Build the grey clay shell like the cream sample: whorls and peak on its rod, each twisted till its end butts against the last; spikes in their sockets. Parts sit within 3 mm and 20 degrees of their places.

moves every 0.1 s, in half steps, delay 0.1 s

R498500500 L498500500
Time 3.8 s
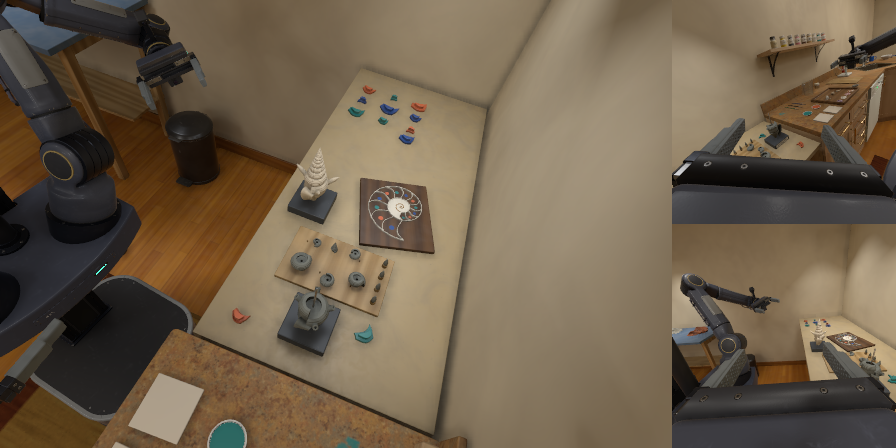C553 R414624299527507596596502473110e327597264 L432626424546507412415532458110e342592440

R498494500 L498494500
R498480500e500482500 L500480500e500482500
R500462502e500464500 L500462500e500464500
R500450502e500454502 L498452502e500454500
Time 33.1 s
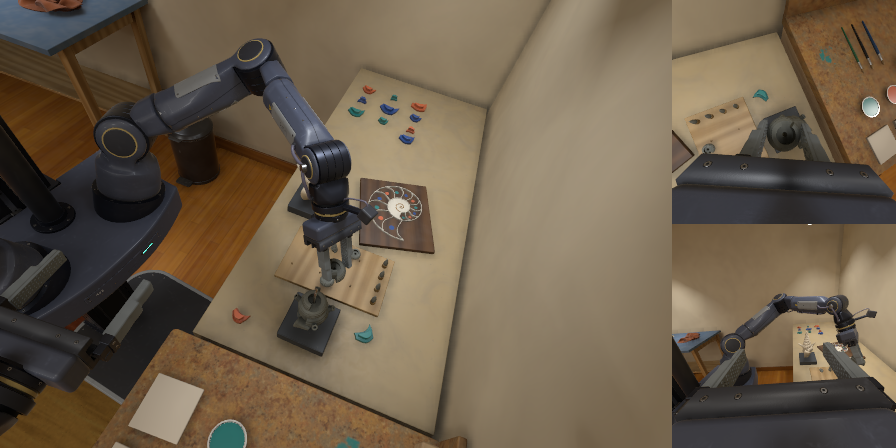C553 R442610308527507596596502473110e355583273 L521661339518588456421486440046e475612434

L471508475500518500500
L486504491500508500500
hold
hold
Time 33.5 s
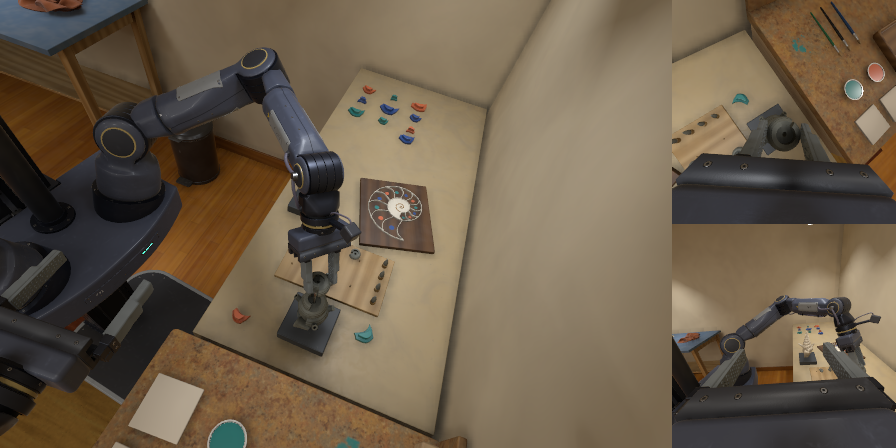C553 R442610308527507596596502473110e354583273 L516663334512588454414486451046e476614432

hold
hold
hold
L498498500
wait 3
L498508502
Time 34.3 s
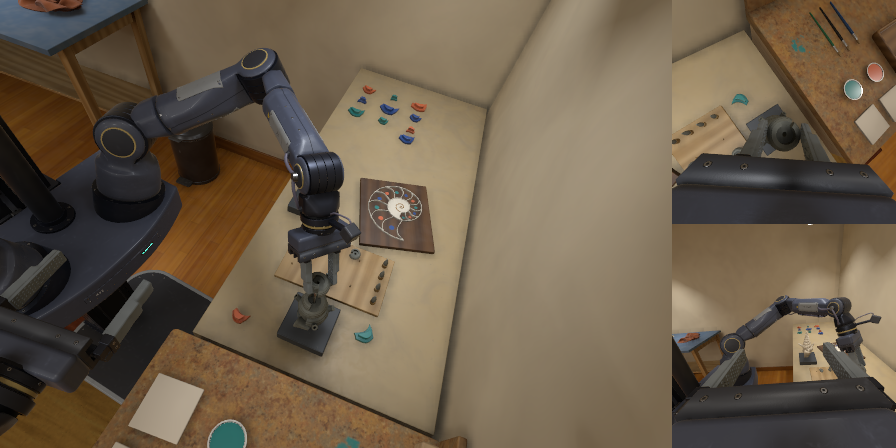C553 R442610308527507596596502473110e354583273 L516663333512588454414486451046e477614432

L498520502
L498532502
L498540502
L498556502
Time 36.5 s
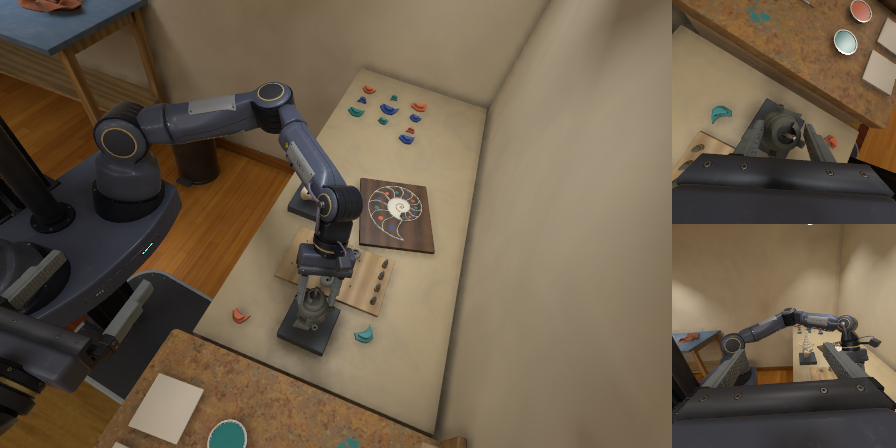C553 R442610308527507596596502473110e354583273 L515681333490588454401485493057e483631429

L498494502
L500484506
L502470510500502498500
L505462520500504498500
L505464532502510496500
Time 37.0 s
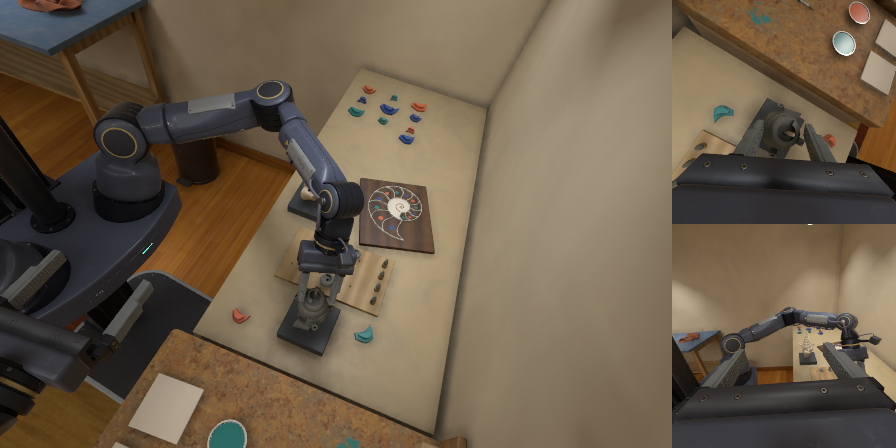C553 R442610308527507596596502473110e354583273 L515677335491588454401486493057e482628430

L510494546502522492500
L514530557504534488497
L519558573505544484500
L519570581507552482500
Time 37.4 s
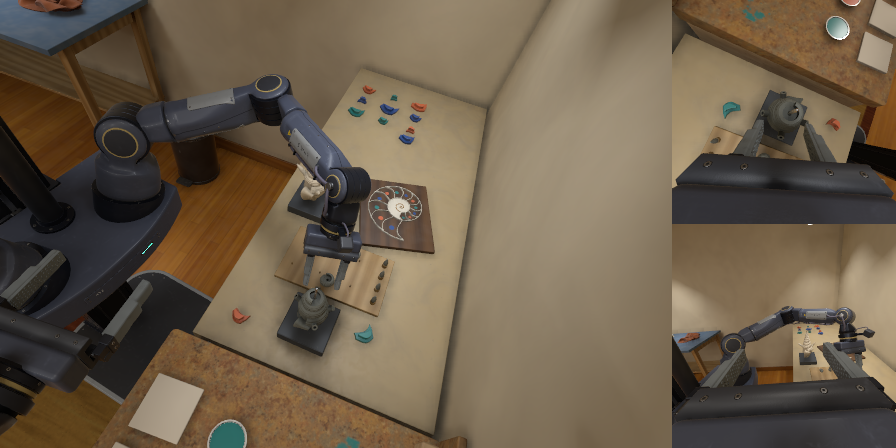C553 R442610308527507596596502473110e354583273 L518679345488590458401493512057e482631436

L519574583507554482500
L519572579507552482500
L517568565505544484500
L510560544504532488500
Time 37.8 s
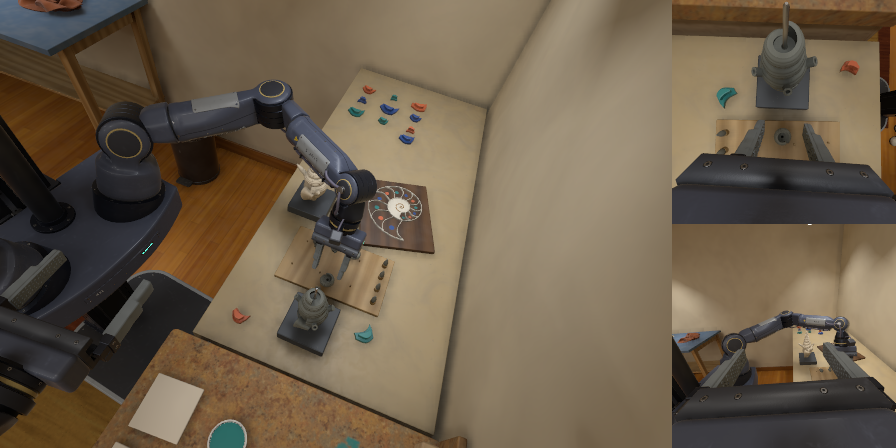C553 R442610308527507596596502473110e354583273 L523694362486593467412504547054e481639442

L505548522502518494500
L498532504502508498500
L498516498
hold
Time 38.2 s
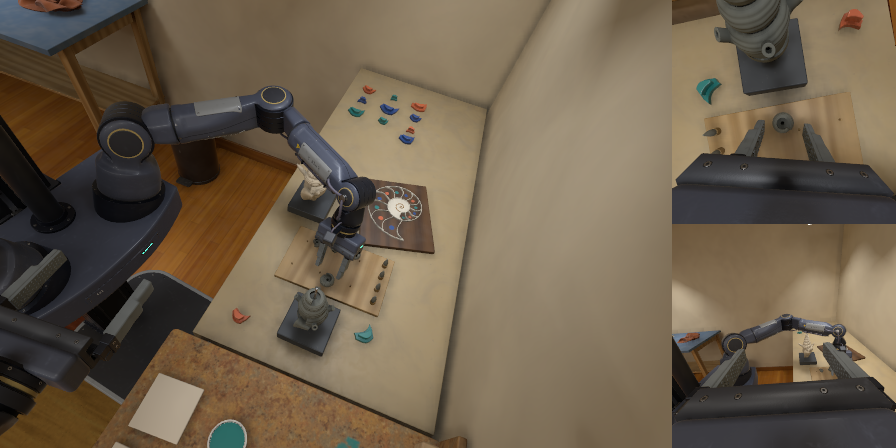C553 R442610308527507596596502473110e354583273 L524704365486594470419506558054e481643442

hold
hold
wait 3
L498510500500498498500
L498522496
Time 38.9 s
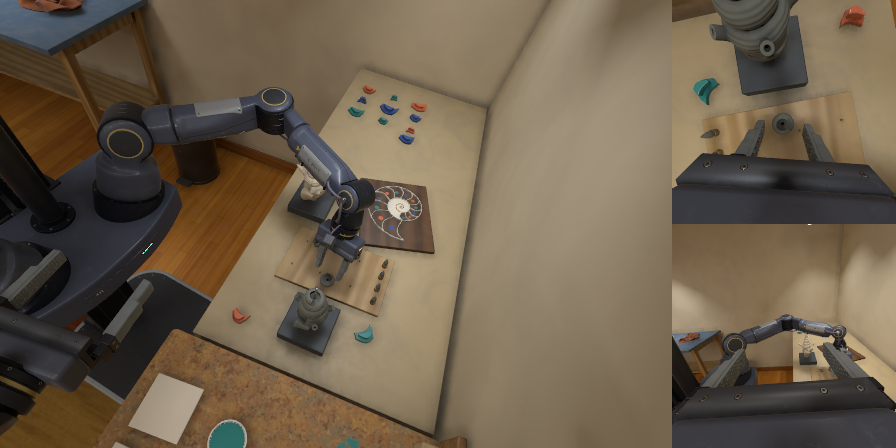C553 R442610308527507596596502473110e354583273 L524705365486594470418507557054e481643442

L496536494
L496544492
L496540494
L498526496e502524498
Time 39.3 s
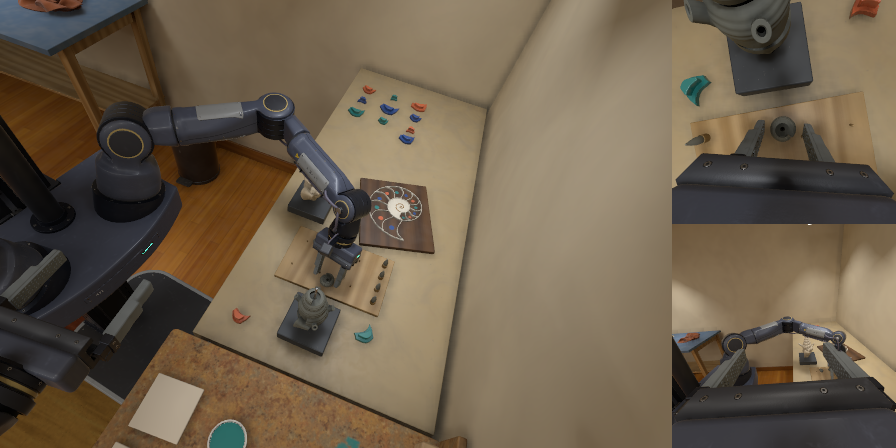C553 R442610308527507596596502473110e354583273 L524713364487594470418507557054e482647441

hold
L498502500
hold
L498498500498500500480
hold
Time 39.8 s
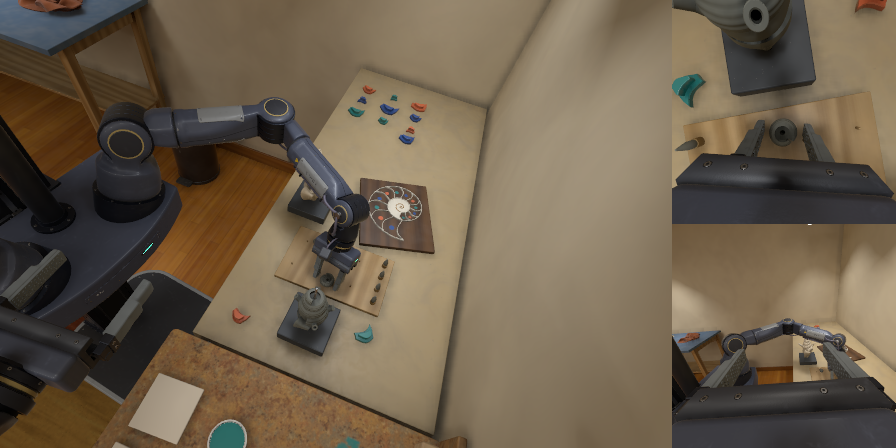C553 R442610308527507596596502473110e354583273 L524715363487594470418507557054e482649441

hold
hold
hold
hold
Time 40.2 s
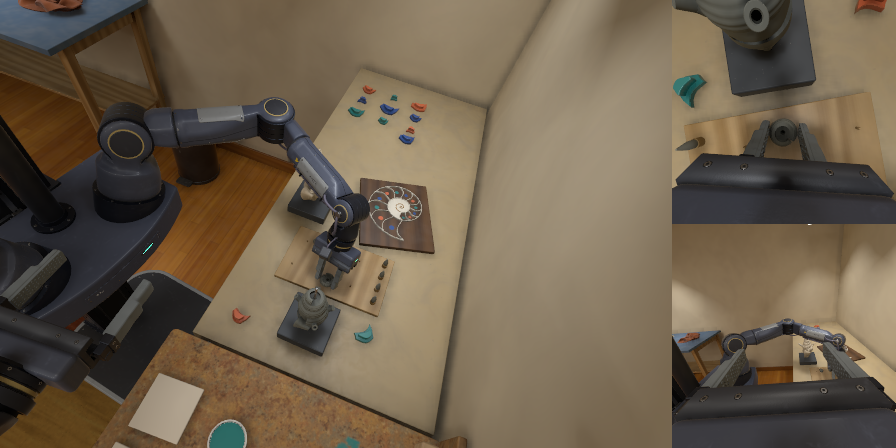C553 R442610308527507596596502473110e354583273 L524714363487594469418507557039e482649442

hold
L498498500500500500494
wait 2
L498482502
L498464500500496498500
L498444492500482498500
L495430480500464500500
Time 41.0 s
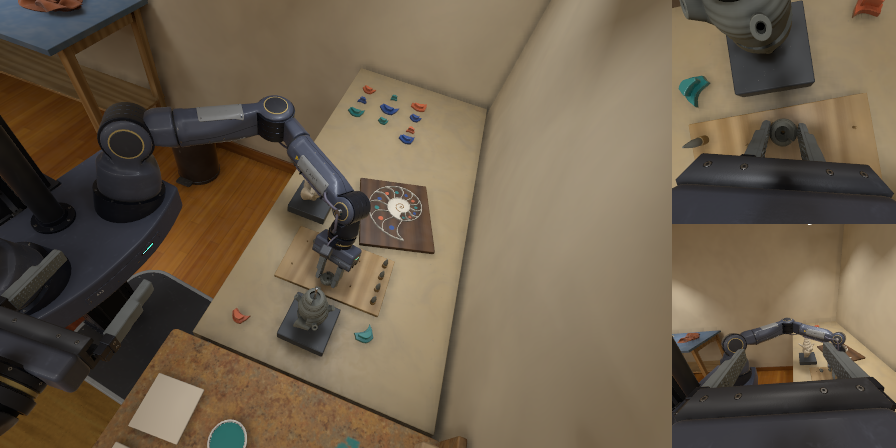C553 R442610308527507596596502473110e354583273 L524710363488594469417508555039e481645442

L493416470500446502500
L493412464500434502500
L493410462500428500500
L491410462500428500500
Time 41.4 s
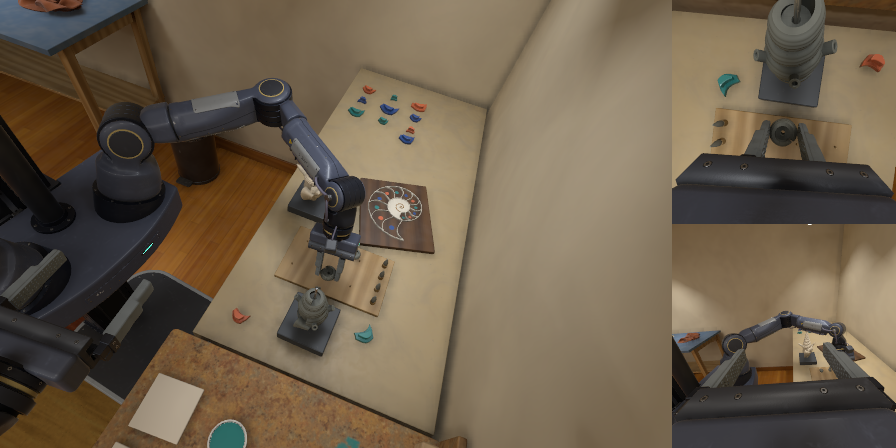C553 R442610308527507596596502473110e354583273 L523693357501594467402507517039e480631442

L491410462500426500500
L491414464500426500500e487428464
L491420468500426500500
L493430472500426500500
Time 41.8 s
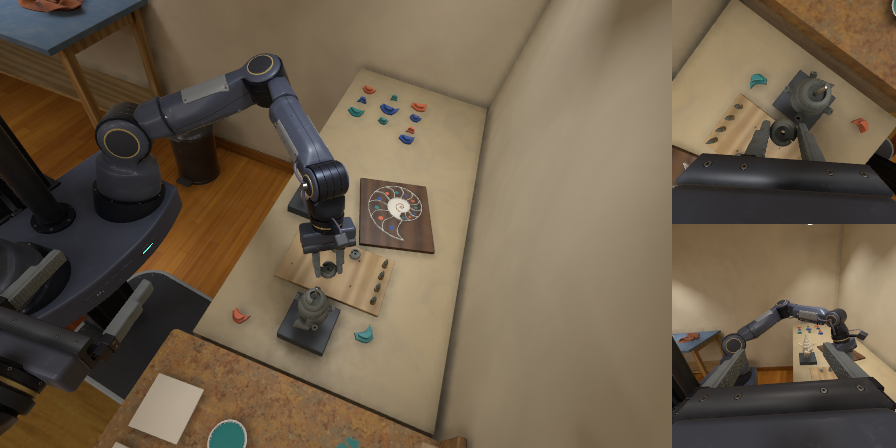C553 R442610308527507596596502473110e355583273 L521675349518594472407507465039e476615435

L493440472500424500500
L491452476500426500500
L491464480500426500500
L493474484500428500500
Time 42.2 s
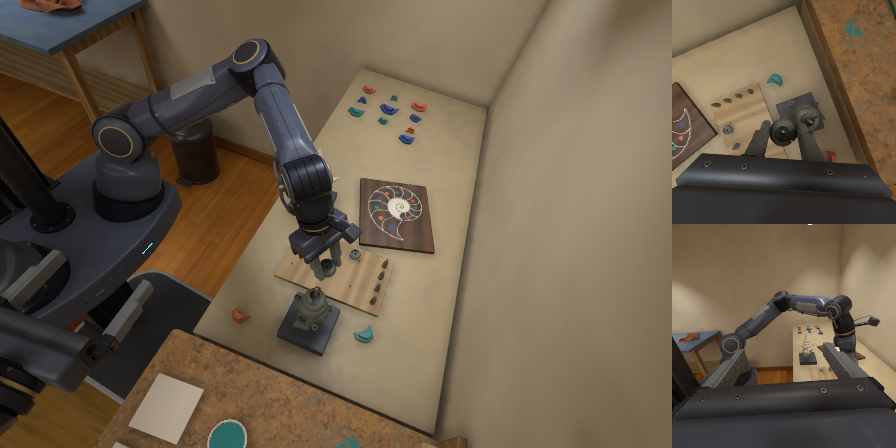C553 R442610308527507596596502473110e355583273 L520663343530594485438507422039e473604424

L493484484500426500500
L491494486500426500500e500498438
L492502488500424500500
L492508490500426498500
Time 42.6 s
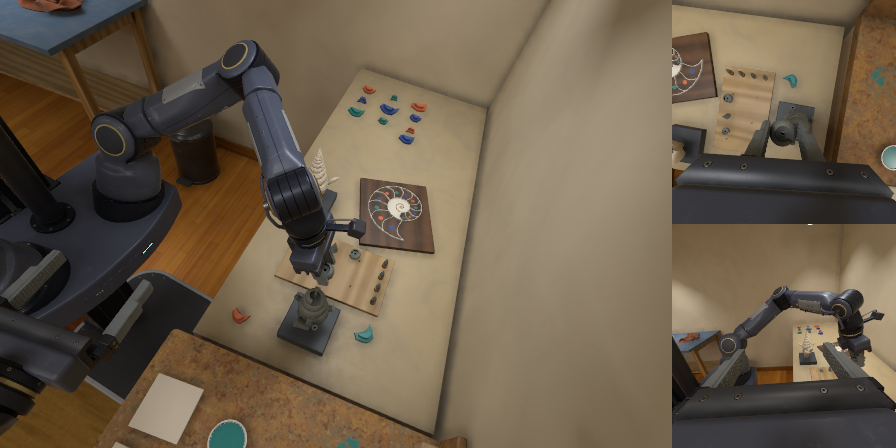C553 R442610308527507596596502473110e355583273 L518661340533594502486507401039e472603411

L490510490500426498500
L490510490500428500500
L490508490500432500500
L490508492500440500500
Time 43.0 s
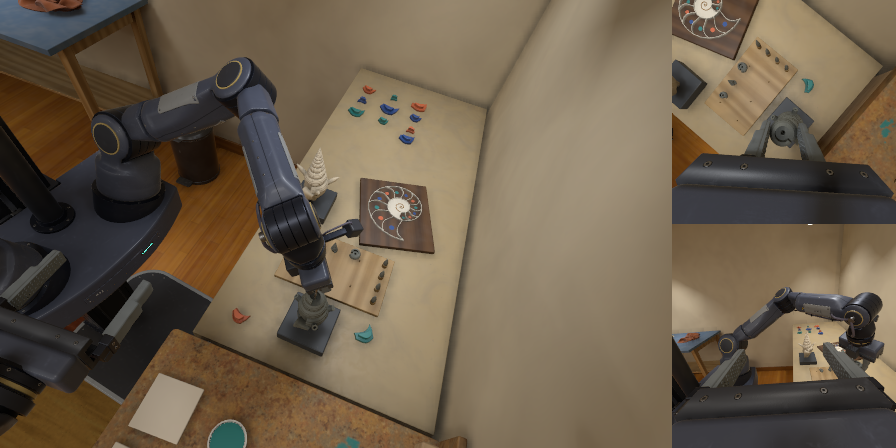C553 R442610308527507596596502473110e354583273 L517663337528594519539507408039e472605398

L492506496500456500500
L496504498500472500500
hold
hold
